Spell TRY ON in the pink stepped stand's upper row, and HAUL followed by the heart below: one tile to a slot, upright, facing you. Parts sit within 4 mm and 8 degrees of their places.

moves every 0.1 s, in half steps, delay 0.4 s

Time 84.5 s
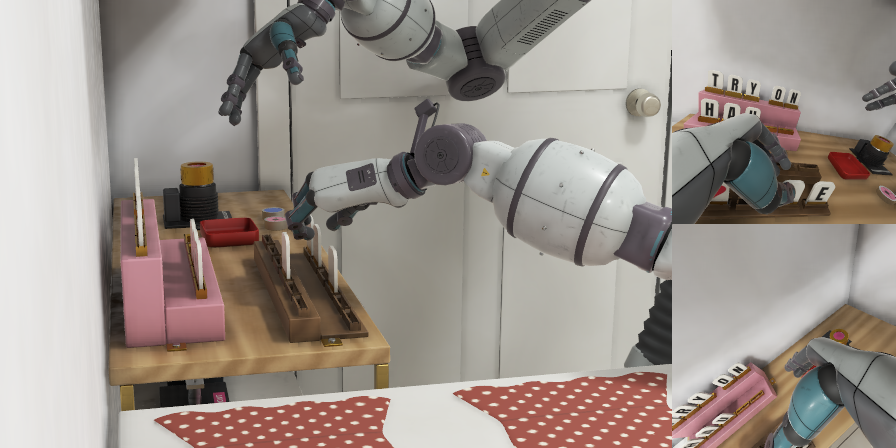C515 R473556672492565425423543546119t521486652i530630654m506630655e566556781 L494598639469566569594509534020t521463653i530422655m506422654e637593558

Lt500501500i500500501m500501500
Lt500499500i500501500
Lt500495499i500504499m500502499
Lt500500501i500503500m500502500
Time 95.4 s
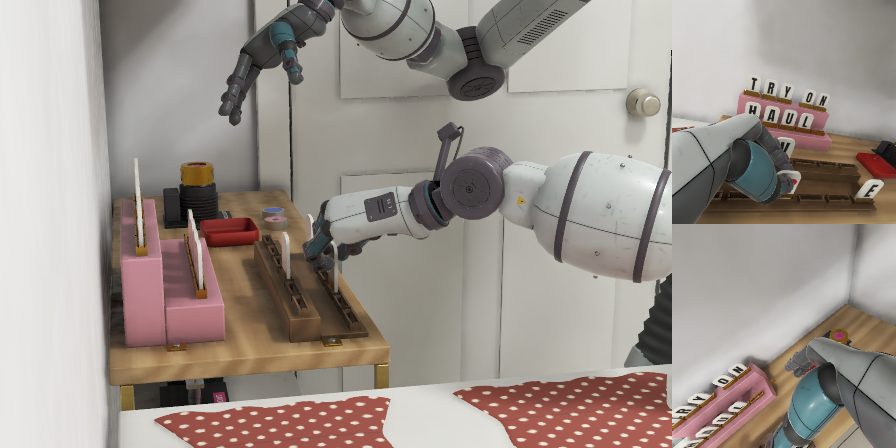C515 R473556672492565425423543546119t521486652i530630654m506630655e566556781 L500597610469565569593508535001t521452653i530432654m506430654e649583539

L443440530499502501500e416502511
L421472542499504504500
L409496549
L409506549499502504500
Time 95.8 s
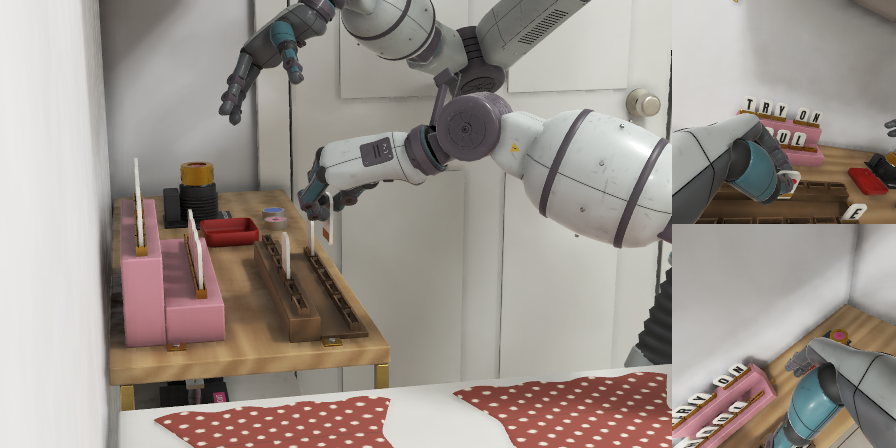C515 R473556672492565425423543546119t521486652i530630654m506630655e566556781 L497577611468565569593509535000t521452653i530432654m506430654e640581537

L409510549499502504500
L409510549500502506500
L409510549500502506500
L410514548499502504500
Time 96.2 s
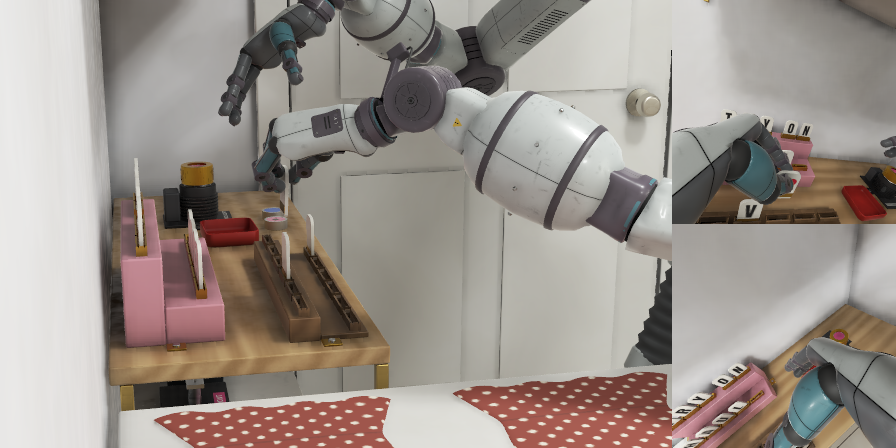C515 R472556672492566425423543547119t521486652i530630654m506630655e566556781 L479574622469565569594511532000t521452653i530432654m506430654e620584546

L417526541499500504500
L429538533499500504500
L454544519
L476538507e490500513
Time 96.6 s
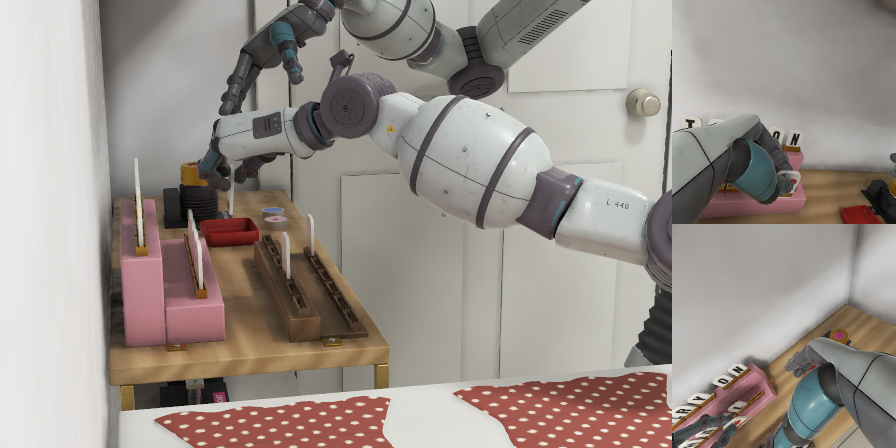C515 R473556672492566425423543547119t521486652i530630654m506630655e566556781 L459576632469565569595514529000t521452653i530432654m506430654e602584557

L492524500
L499508499
hold
hold
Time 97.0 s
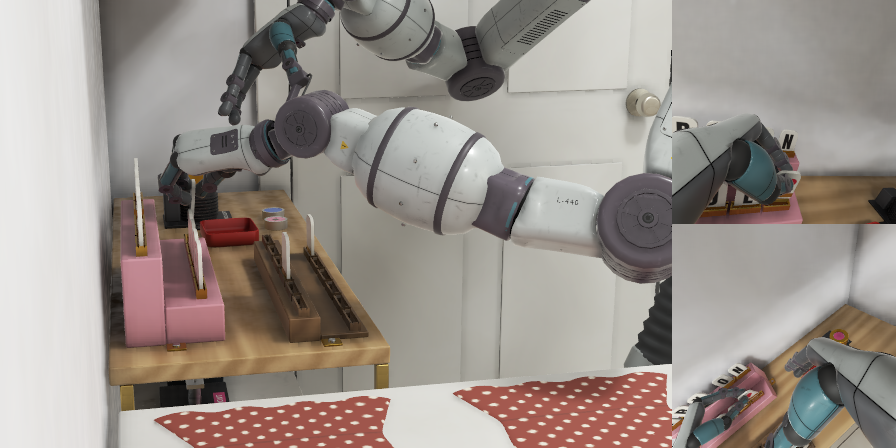C515 R472556672492565425423543546119t521486652i530630654m506630655e566556781 L448584637469565569595515529000t521452653i530432654m506430654e595583563

L501504499503498500500
L503510497506496497500
L501516499
L500516500501498499500
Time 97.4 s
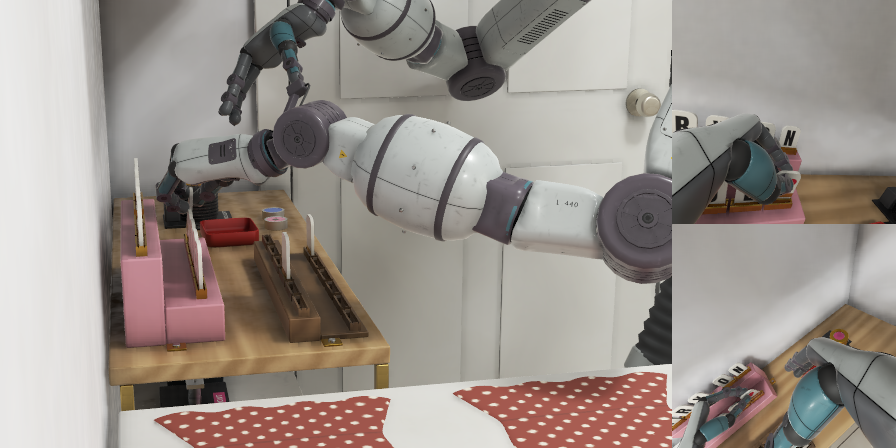C515 R473556672492565425423543546119t521486652i530630654m506630655e566556781 L448585637468565569594516529000t521452653i530432654m506430654e595583564

L499516501500492497500
L499514501501484496500
L501510504501478496500
L504508504501474496500e517526553
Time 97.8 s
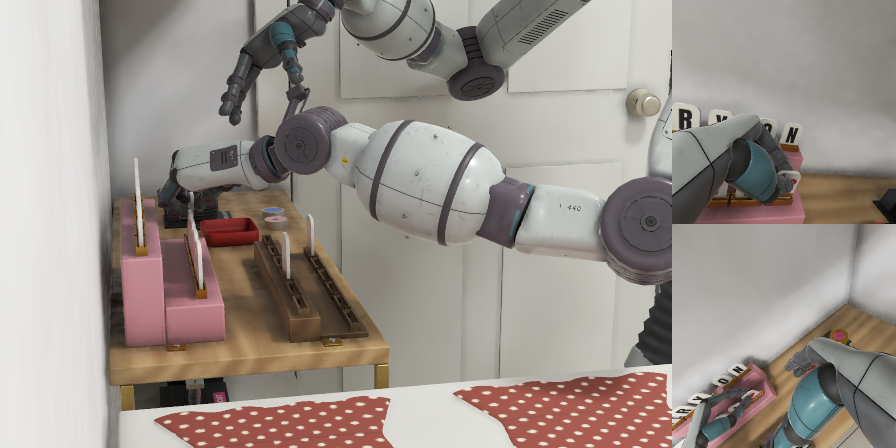C515 R473556672492565425423543546119t521486652i530630654m506630655e566556781 L448588637467563570594513531000t521452653i530432654m506430654e596585565

L503506503500480497500e509514530
L500504500
hold
L500502500
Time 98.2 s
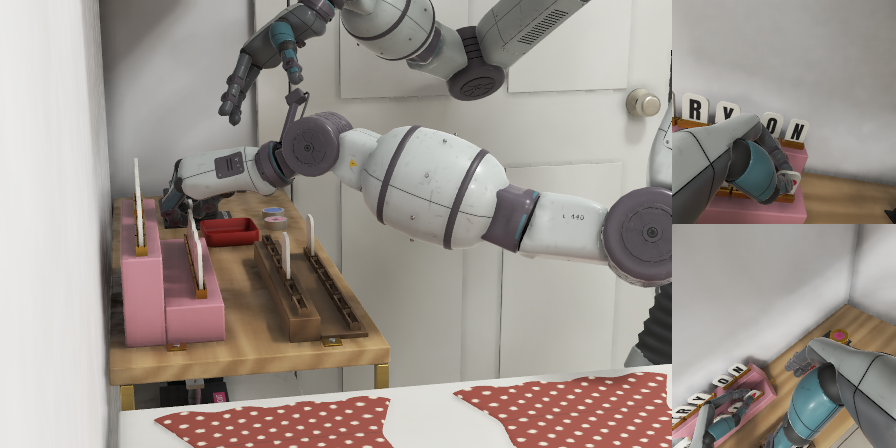C515 R473556672492565425423544546119t521486652i530630654m506630655e566556781 L448590637459563566589510545001t521452653i530433654m506429654e600590575

Lt502491497i500506498m501505498
Lt500497499i500502499m500502499
Lt500501500i500499500m500499500
hold
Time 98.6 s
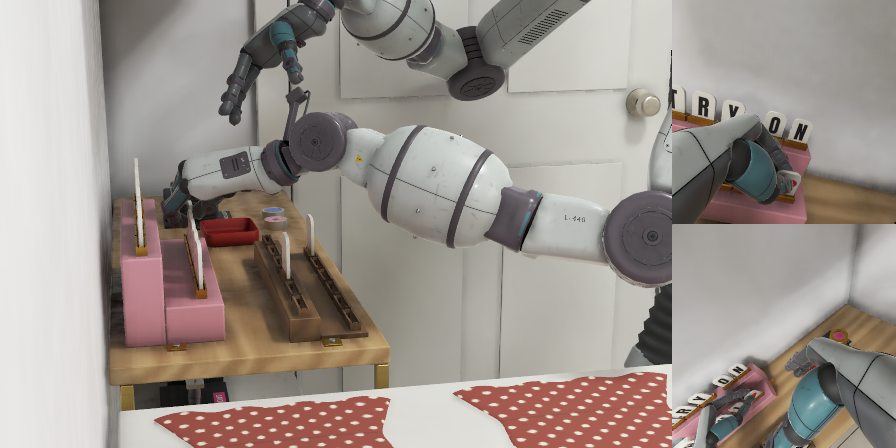C515 R473556672492565425423543546119t521486652i530630654m506630655e566556781 L447590637457564564587510548001t521452653i530433654m506428655e600590576

Lt500501500i500499500m500499500
Lt500501500i500499500m500499500
Lt500503500i500497500m500497500
Lt500507500i500493500m500494500
Lm500496500
Lt501504500m500499500
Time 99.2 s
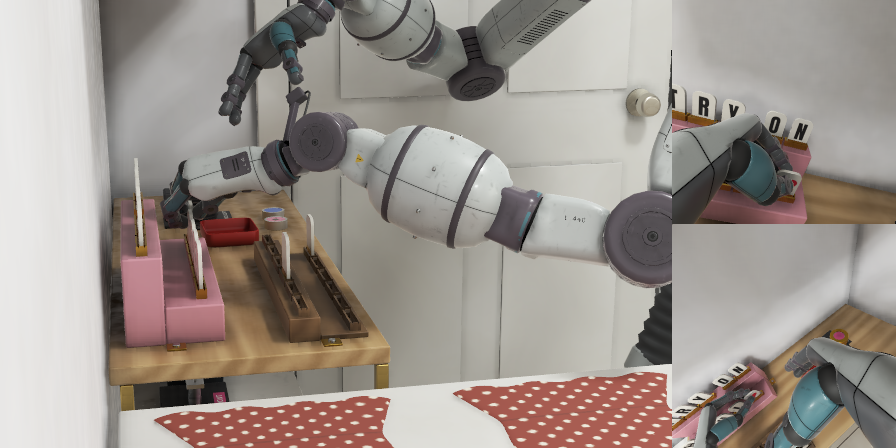C515 R473556672492565425423543546119t521486652i530630654m506630655e566556781 L447590637457564564587510548005t521454653i530430655m506426655e600590576

L500496500
L500480497
L500460494
L506440489
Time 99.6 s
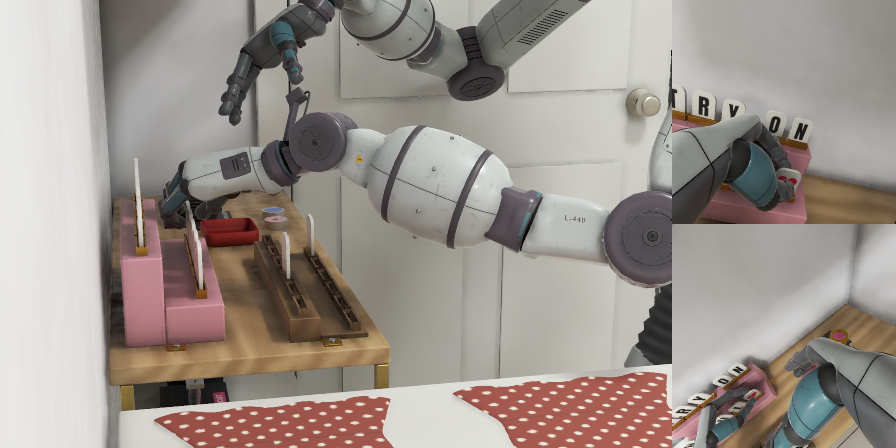C515 R473556672492565425423543546119t521486652i530630654m506630655e566556781 L447590637457564564587509548017t521461653i530424654m506422655e600590576

L516434479t500502500i500498500m500499500
L537446461501500499500t500505500i500495500m500496500
L559464443504500499500t500508500i500492500m500492499
L573474432507500499500t500510500i500490500m500490499
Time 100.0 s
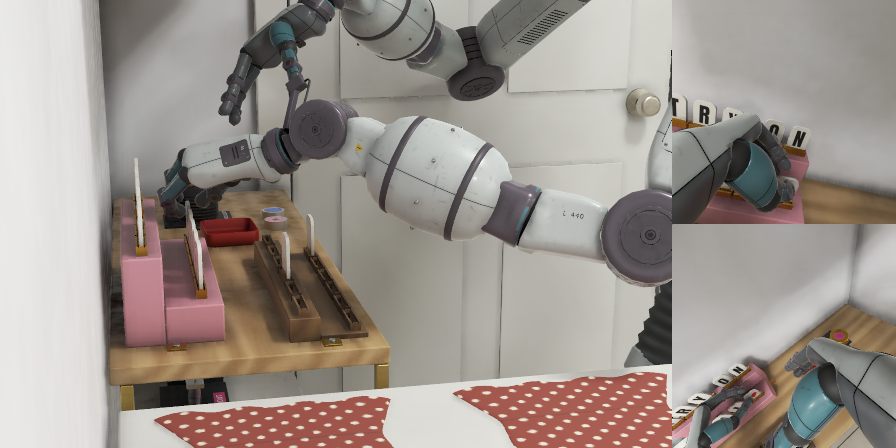C515 R473556672492565425423543546119t521486652i530630654m506630655e566556781 L448583636457564564587510549017t521461653i530424655m506422655e599589575

L576474429t500511500i500489500m500489500
L576474429504500499500t500512500i500489500m500489500e569492428
L576476429506500497500t500511500i500490500m500490500e571486426
L576476429507500499500e576484429
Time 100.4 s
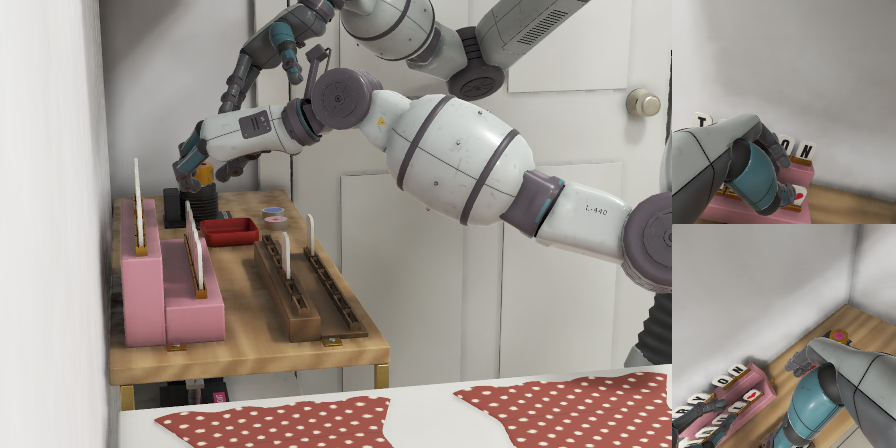C515 R473556672492565425423544546119t521486652i530630654m506630655e566556781 L460573625457562565587508549032t521468653i530416655m506415654e607589565

L576474429
L578476431504500499500
L576474429506500497500
L576476429507500499500
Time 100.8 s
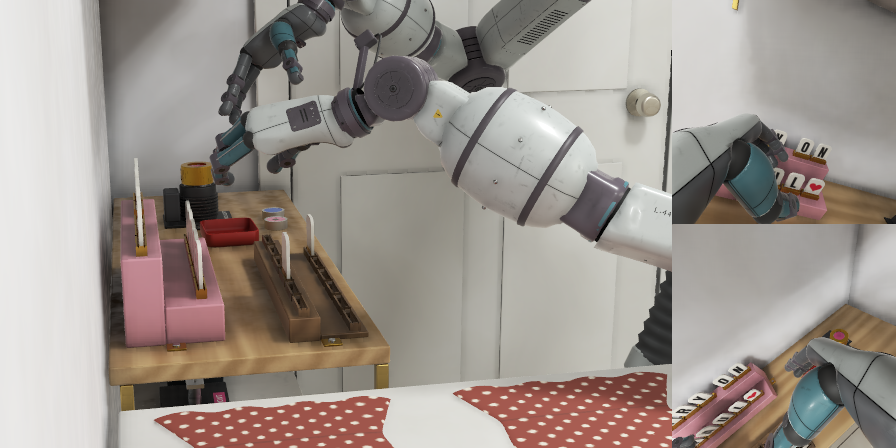C515 R473556672492565425423544546119t521486652i530630654m506630655e566556781 L476568609457560567586506550058t521481653i530403655m506402654e623587551

L576476429
L575476431504500499500
L568476438506500497500
L552484453
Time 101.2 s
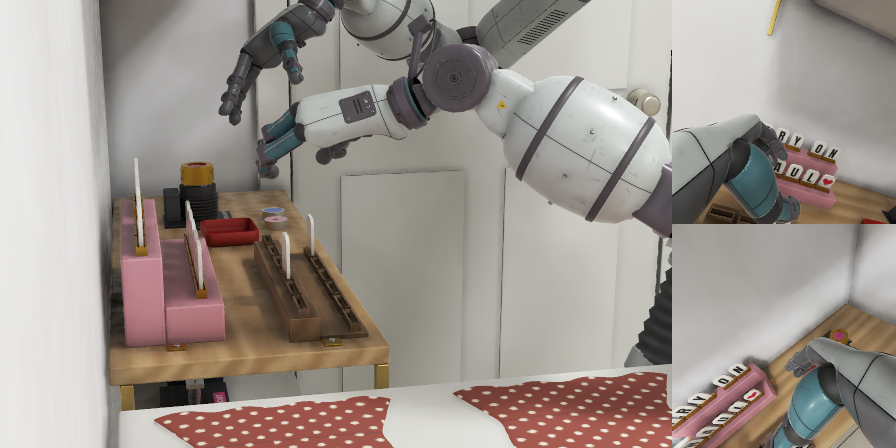C515 R473556672492565425423544546119t521486652i530630654m506630655e566556781 L493563594457558569586503551060t521482653i530402655m506402654e641582537

L535488467503502500500
L516494482
hold
hold
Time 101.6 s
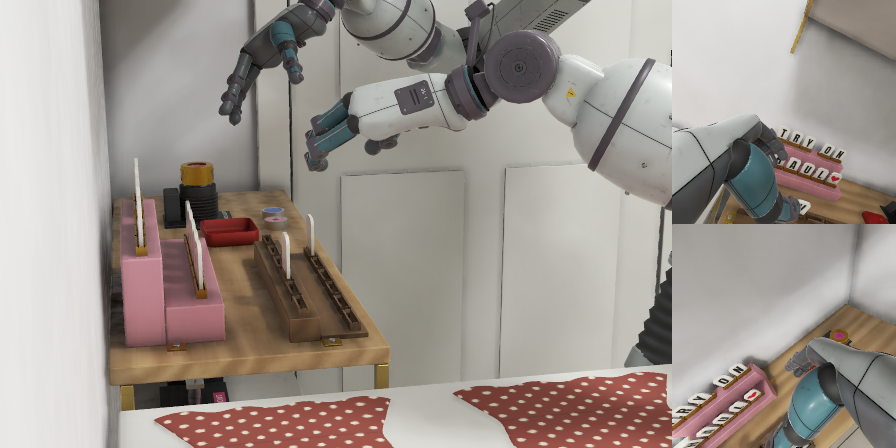C515 R473556672492565425423543546119t521486652i530630654m506630655e566556781 L508558581457557570586501552060t521482653i530402655m506402654e658573527

hold
hold
hold
hold
